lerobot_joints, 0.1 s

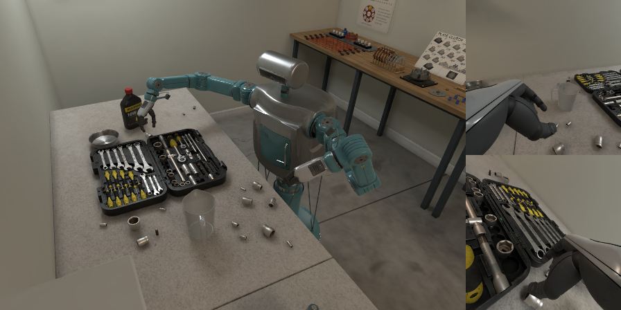R joints 96 79 -72 80 98 -65 -7, 559 -502 943, -3 12 -99, 99 15 -1, 30, tips 15 16 124, 15 77 125, 7 44 74. L joints 86 62 -16 81 97 -101 27, 519 394 1143, -6 -61 -79, -100 9 0, 17, tips 15 -24 124, 15 -70 126, 7 -43 74. Torso joints 193. Base. Camera 1190 894 1807, -53 -62 -57, -76 65 1
{"right_j1.pos": 96.2, "right_j2.pos": 78.7, "right_j3.pos": -72.1, "right_j4.pos": 80.0, "right_j5.pos": 98.0, "right_j6.pos": -65.2, "right_j7.pos": -7.1, "right_grip.pos": 31, "right_thumb_x.pos": 15.0, "right_thumb_y.pos": 16.0, "right_thumb_z.pos": 124.2, "right_index_x.pos": 15.3, "right_index_y.pos": 77.2, "right_index_z.pos": 125.3, "right_middle_x.pos": 6.6, "right_middle_y.pos": 44.1, "right_middle_z.pos": 74.4, "left_j1.pos": 85.7, "left_j2.pos": 62.2, "left_j3.pos": -15.9, "left_j4.pos": 80.7, "left_j5.pos": 96.6, "left_j6.pos": -101.1, "left_j7.pos": 26.7, "left_grip.pos": 18, "left_thumb_x.pos": 14.9, "left_thumb_y.pos": -24.4, "left_thumb_z.pos": 124.4, "left_index_x.pos": 15.0, "left_index_y.pos": -69.6, "left_index_z.pos": 125.6, "left_middle_x.pos": 6.6, "left_middle_y.pos": -43.0, "left_middle_z.pos": 73.8, "t1.pos": 193.1, "forward.pos": 0.0, "left.pos": 0.0, "turn_left.pos": 0.0}

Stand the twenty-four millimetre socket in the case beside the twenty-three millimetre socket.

{"right_j1.pos": 96.0, "right_j2.pos": 81.0, "right_j3.pos": -72.0, "right_j4.pos": 81.6, "right_j5.pos": 93.7, "right_j6.pos": -64.0, "right_j7.pos": -6.1, "right_grip.pos": 31, "right_thumb_x.pos": 15.1, "right_thumb_y.pos": 15.9, "right_thumb_z.pos": 124.2, "right_index_x.pos": 14.7, "right_index_y.pos": 76.8, "right_index_z.pos": 125.3, "right_middle_x.pos": 6.5, "right_middle_y.pos": 43.8, "right_middle_z.pos": 73.8, "left_j1.pos": 85.8, "left_j2.pos": 62.2, "left_j3.pos": -15.9, "left_j4.pos": 80.7, "left_j5.pos": 96.5, "left_j6.pos": -101.1, "left_j7.pos": 26.7, "left_grip.pos": 17, "left_thumb_x.pos": 15.0, "left_thumb_y.pos": -24.9, "left_thumb_z.pos": 124.4, "left_index_x.pos": 15.0, "left_index_y.pos": -68.9, "left_index_z.pos": 125.5, "left_middle_x.pos": 6.6, "left_middle_y.pos": -43.1, "left_middle_z.pos": 74.0, "t1.pos": 193.1, "forward.pos": 0.0, "left.pos": 0.0, "turn_left.pos": 0.0}
